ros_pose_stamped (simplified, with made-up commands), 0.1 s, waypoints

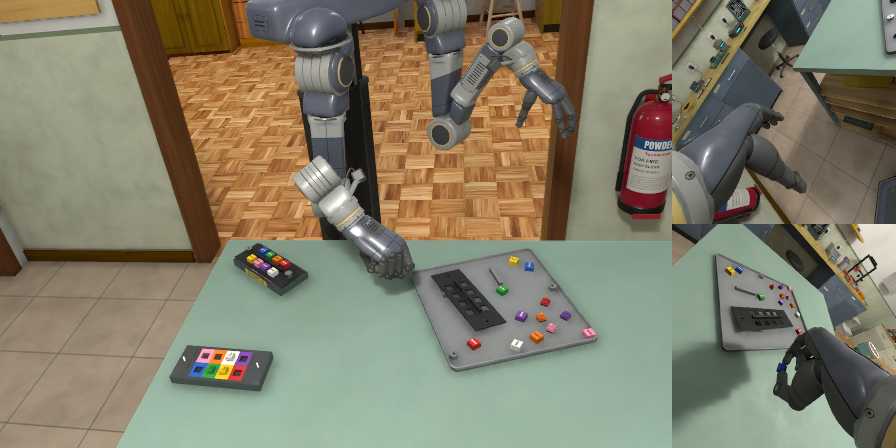R 364 -380 65, 8 -4 -100, 97 25 7, 4, tips 18 33 107, 18 58 108, 6 45 63, -10 42 56, -22 42 51. L 371 200 138, 0 0 -100, -100 0 0, 96, tips 15 12 123, 21 -106 124, 4 -106 125, -13 -107 122, -28 -104 102. Base. Camera 940 -1014 775, -62 56 -55, 72 68 -12
right_pose: {position: {x: 0.3640, y: -0.3802, z: 0.0649}, orientation: {x: 0.611, y: 0.790, z: 0.010, w: 0.042}}
right_gripper: {position: 0.0039}
right_thumb: {thumb_x: 0.0176, thumb_y: 0.0328, thumb_z: 0.1069}
right_index: {index_x: 0.0182, index_y: 0.0584, index_z: 0.1083}
right_middle: {middle_x: 0.0063, middle_y: 0.0450, middle_z: 0.0629}
right_ring: {ring_x: -0.0100, ring_y: 0.0419, ring_z: 0.0562}
right_little: {little_x: -0.0219, little_y: 0.0419, little_z: 0.0506}
left_pose: {position: {x: 0.3706, y: 0.2004, z: 0.1378}, orientation: {x: -0.707, y: 0.707, z: 0.001, w: 0.000}}
left_gripper: {position: 0.0960}
left_thumb: {thumb_x: 0.0151, thumb_y: 0.0120, thumb_z: 0.1231}
left_index: {index_x: 0.0211, index_y: -0.1057, index_z: 0.1242}
left_middle: {middle_x: 0.0040, middle_y: -0.1062, middle_z: 0.1253}
left_ring: {ring_x: -0.0125, ring_y: -0.1069, ring_z: 0.1215}
left_little: {little_x: -0.0281, little_y: -0.1044, little_z: 0.1022}
base: {forward: 0.0000, left: 0.0000, turn_left: 0.000}

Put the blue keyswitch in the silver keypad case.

right_pose: {position: {x: 0.3230, y: -0.4600, z: 0.0647}, orientation: {x: 0.720, y: 0.692, z: -0.001, w: 0.059}}
right_gripper: {position: 0.0003}
right_thumb: {thumb_x: 0.0178, thumb_y: 0.0393, thumb_z: 0.1041}
right_index: {index_x: 0.0192, index_y: 0.0518, index_z: 0.1049}
right_middle: {middle_x: 0.0063, middle_y: 0.0438, middle_z: 0.0632}
right_ring: {ring_x: -0.0095, ring_y: 0.0407, ring_z: 0.0576}
right_little: {little_x: -0.0214, little_y: 0.0415, little_z: 0.0508}
left_pose: {position: {x: 0.3709, y: 0.2003, z: 0.1377}, orientation: {x: -0.707, y: 0.707, z: 0.001, w: 0.001}}
base: {forward: 0.0002, left: 0.0004, turn_left: 0.000}
